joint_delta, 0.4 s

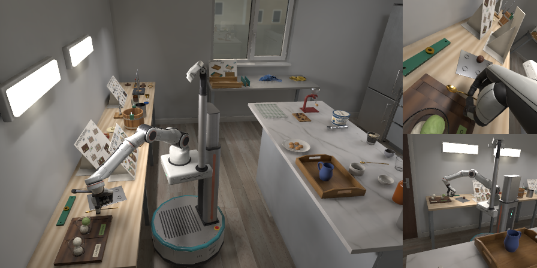R joints -37 54 59 -51 104 111, 640 336 58, 8 18 -98, -19 -96 -19, 0, tips 24 55 155, 27 77 157, 9 63 91, -14 60 82, -31 58 74. Torso joints 472. Base. Camera 484 1684 1242, -29 -83 -47, -95 32 1

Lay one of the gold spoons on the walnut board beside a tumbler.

R483533459521520536500t501504498i501497498m500500500r500500500l501500501 B500500500
